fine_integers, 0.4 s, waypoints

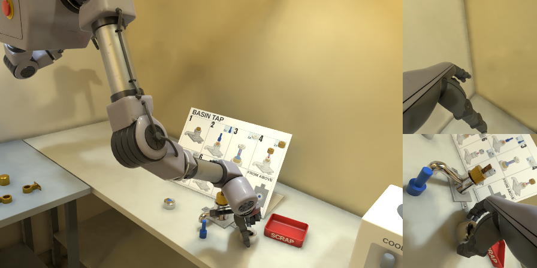R 359 -478 19, 19 -24 -95, 79 61 0, 63, tips 15 5 124, 24 84 126, 5 83 125, -11 40 63, -27 39 55. L 536 447 427, 46 -18 -87, -52 -85 -10, 96, tips 15 12 123, 26 -105 124, 5 -106 125, -16 -106 122, -40 -102 103. Base. Camera -436 -921 671, 72 59 -36, 66 -75 8
35882,-47813,1942,12604,25619,-1976,6302,1467,543,12442,2383,8368,12564,500,8322,12510,-1139,4026,6265,-2745,3913,5502,53589,44657,42651,28753,-8477,7855,9600,1500,1196,12309,2592,-10542,12444,500,-10618,12530,-1612,-10634,12168,-3972,-10202,10319,0,0,0

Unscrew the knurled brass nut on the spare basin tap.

35958,-47690,5237,12605,25617,-1975,6098,1481,874,12440,2368,8458,12560,500,8388,12510,-1135,3995,6548,-2733,3771,5910,53591,44657,42655,28752,-8477,7856,9600,1500,1195,12310,2592,-10540,12445,500,-10616,12531,-1612,-10634,12168,-3972,-10201,10319,-14,-9,0
